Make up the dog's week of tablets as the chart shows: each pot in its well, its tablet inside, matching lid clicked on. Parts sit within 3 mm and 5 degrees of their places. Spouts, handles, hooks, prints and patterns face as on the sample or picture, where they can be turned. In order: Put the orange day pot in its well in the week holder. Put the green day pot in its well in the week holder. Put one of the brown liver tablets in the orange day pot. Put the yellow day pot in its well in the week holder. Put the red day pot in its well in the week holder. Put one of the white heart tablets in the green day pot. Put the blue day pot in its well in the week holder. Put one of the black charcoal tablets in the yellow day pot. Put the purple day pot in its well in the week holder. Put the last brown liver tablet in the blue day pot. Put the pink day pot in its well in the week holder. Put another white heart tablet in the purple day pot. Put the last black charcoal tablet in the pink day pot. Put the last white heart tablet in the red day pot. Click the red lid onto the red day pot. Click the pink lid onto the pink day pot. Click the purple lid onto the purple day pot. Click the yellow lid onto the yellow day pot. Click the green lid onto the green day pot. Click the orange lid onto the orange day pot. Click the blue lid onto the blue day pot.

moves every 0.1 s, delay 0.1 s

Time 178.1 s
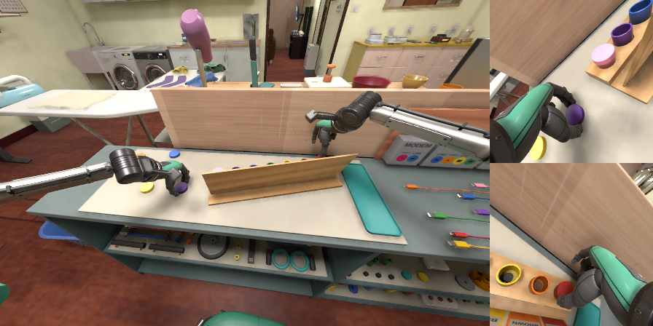C543 R563593365500600500503500600052t515501624i515593626m506544574r490540566l478540559e604541265 L442610340500600500479500402044t515483624i524425626m507424625r490459566l478461559e377539259 E512534

Lt500501500i500506500m500501500
Lt500497500i500501500r500500499
L500498500t501491499i499502499m499502499r500500497l501500498
L500490500t501486498i499503499m499505499
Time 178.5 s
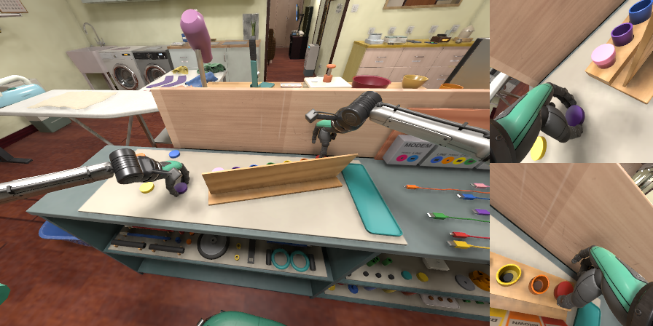C543 R563593365500600500503500600052t515501624i515593626m506544574r490540566l478540559e604541266 L442610340500600500479500402042t515484624i524428626m507426625r490459566l478461559e377539259 E512534

L501479501500501500500t501488498i499505499r500500497l501499497
L505465501500506500500i500507499m500507499r500500497
L511456502500512500500l501500498
L525464506500517500500r500500497l500500498
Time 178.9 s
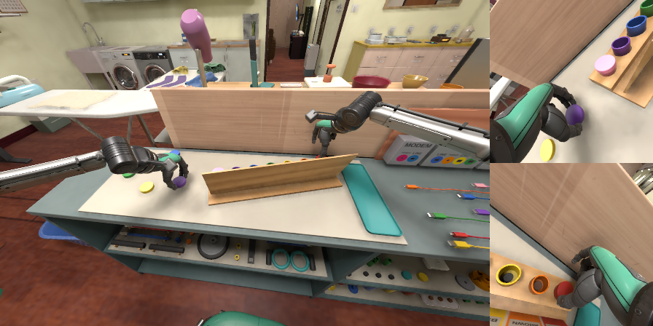C543 R563593365500600500503500600052t515501624i515593626m506544574r490540566l478540559e604541265 L443600340500600500474500403040t515481624i524427626m506426625r490459562l479460556e376538258 E512534

L540480510499518500500t500488498l500500498
L552494513499518500500e518504541
L557499514500517500500i499506499r500499497l500499498
L558500514501516500500
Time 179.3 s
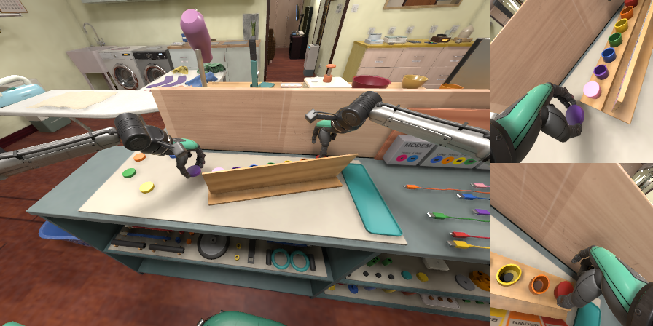C543 R563593365500600500503500600052t515501624i515593626m506544574r490540566l478540559e604540265 L460593344500600500451499413039t515482624i524428626m506426625r490459560l479460554e380539267 E512534

L558502512500516499500
L554501511500515499500r500499498l500499498
L547501510500513500500
L535501508501510500500
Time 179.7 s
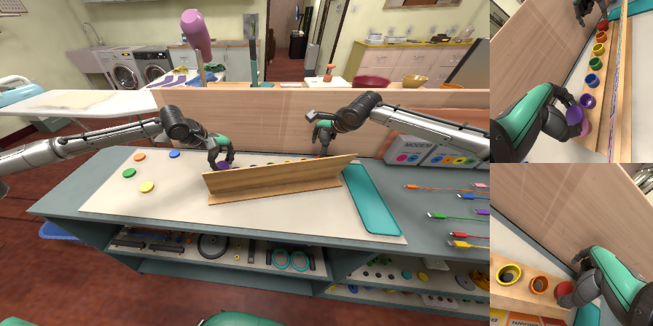C543 R563593365500600500503500600052t515501624i515593626m506544574r490540566l478540559e604540265 L482593349500600499433499426039t515482624i524428626m506426625r490458557l478459552e393541284 E512534

L522501505501507499500
L510500502
hold
hold
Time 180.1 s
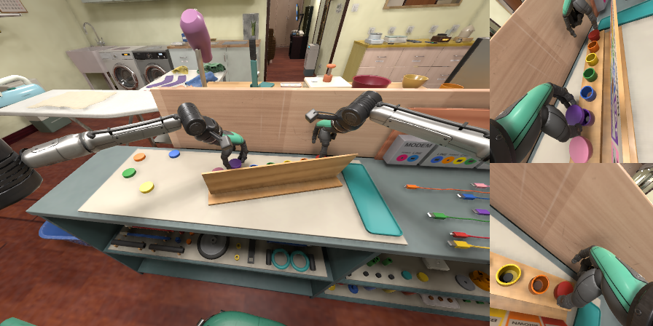C543 R563593365500600500503500600052t515501624i515593626m506544574r490540566l478540559e604540265 L491594351500600500427500432039t515482624i524428626m506426625r490458556l478458551e400542291 E512534

hold
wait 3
L500501498502500501500e498496499
L501503495505500501500
L502504492508500501500
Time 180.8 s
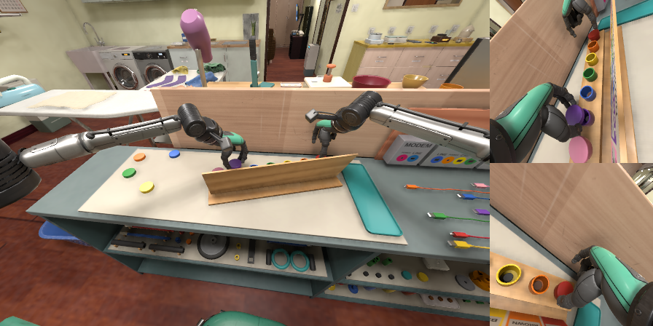C543 R563593365500600500503500600052t515501624i515593626m506544574r490540566l478540559e604541265 L491594350500600502427501431039t515482624i524428626m506426625r490458556l478458551e400542291 E512534

L501505491510500501500
L501505492510500501500
L501505493508500500500
L501504495505500500500
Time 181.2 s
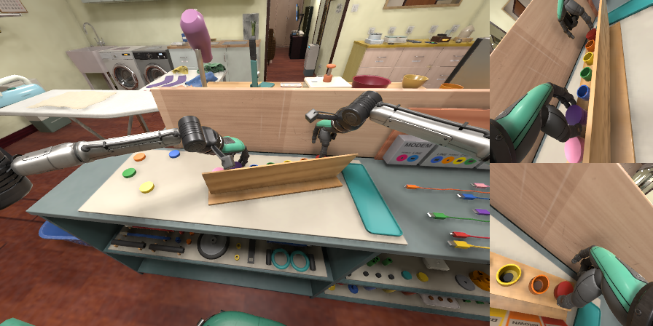C543 R563593365500600500503500600052t515501624i515593626m506544574r490540566l478540559e604541266 L491596347499599515427509432039t515482624i524428626m506426625r490458556l478458551e397543289 E512534

L501504498
L500503502
L500503504499500500500
L500502504496500500500
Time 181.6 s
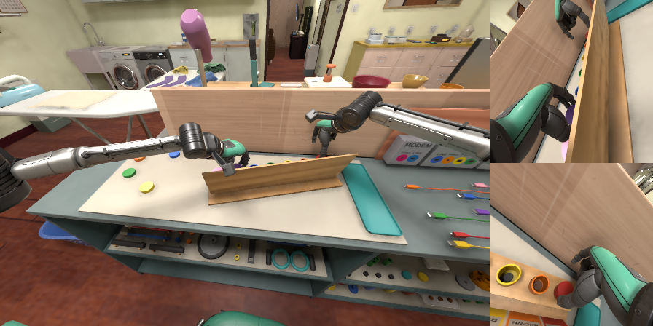C543 R563593365500600500503500600052t515501624i515593626m506544574r490540566l478540559e604541265 L491598347499598518427511432039t515482624i524428626m506426625r490458556l478458551e397544288 E512534

L500503502492500500500
L500502502490500500500
L500503501489500500500
L500501501493500500500
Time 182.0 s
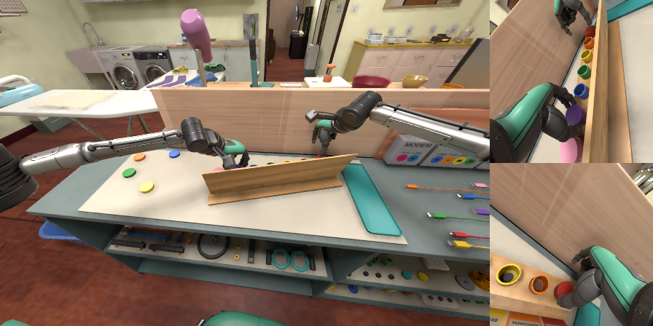C543 R563593365500600500503500600052t515501624i515593626m506544574r490540566l478540559e604540265 L491599348498600507427504432039t515482624i524428626m506426625r490458556l478458551e398544290 E512534

L500500500497500500500
hold
hold
hold
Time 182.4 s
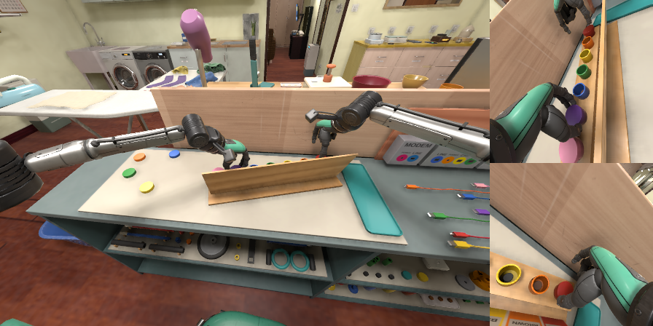C543 R563593365500600500503500600052t515501624i515593626m506544574r490540566l478540559e604540265 L491599348498600502427500432039t515482624i524428626m506426625r490458556l478458551e400543291 E512534

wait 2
R503492497500499500500 L500499500500501500500t501494499i499503499m500503499
R507483494500497500500 L500499500500502500500t501500500i500501500m500501500
R513469490500494500500 Lt500501500i500499500m500499500
R519460486500492500500 Lt500501500i500498500m500498500
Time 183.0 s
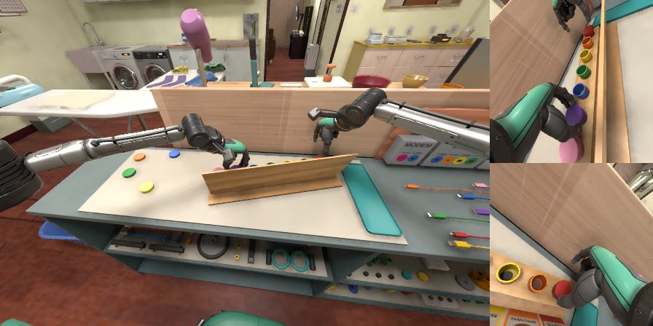C543 R564590364500600501501499600052t515501624i515593626m506544574r490540566l478540559e606539264 L491599348498600502426500432041t515483624i524428625m506426625r490458556l478458551e400543291 E512534

R525457482500491500500 L500498500t500502500i500497500m500497500
R531461477500491500500 L500495500t500502500i500497500m500497500
R537472473499489500500e522491470 L500490500499500499500t500504500i500494500m500495500r500500503l500501503
R542483469499488500500e523495464 L498487498498500498500t500502500r500501504
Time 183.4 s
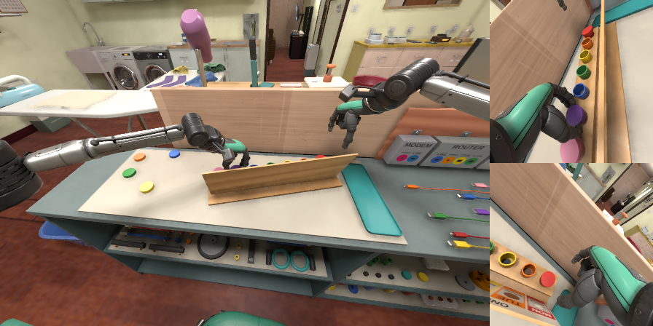C543 R574574357500600501489499599052t515501624i515593626m506544574r490540566l478540559e613535256 L491598348498600502426500433046t515485624i524425626m506423626r490458556l478458551e400543291 E512534

R545493467499488500500e521500463 L486491489498500499500r500503505l501502506
R546497467500489500500e519503461 L476497480r500501506l500501503
R545501466500490500500e516503462 L480507483l500500503
R545501466499490500500 L491515492r500499503l500500502
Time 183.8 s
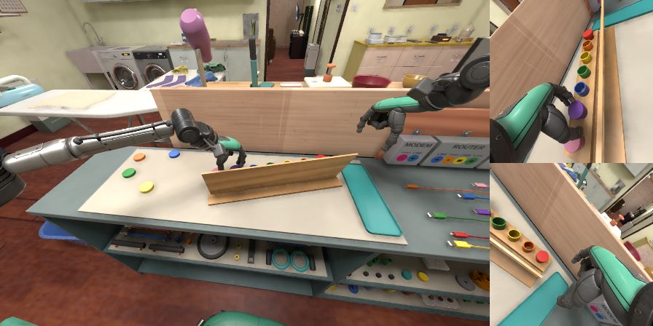C543 R591569344500600501473499596052t515501624i515593626m506544574r490540566l478540559e621534241 L486595344500600500426500433052t515487624i524420625m506419626r490460562l478460556e394542286 E512534

R546502467499490500500 L499518499r500500502
R546505469499490500500 L500519500
R544511470499489500500 L499520500l501500501
R541518472499489500500 L498517500i500497501m501497501r500500501
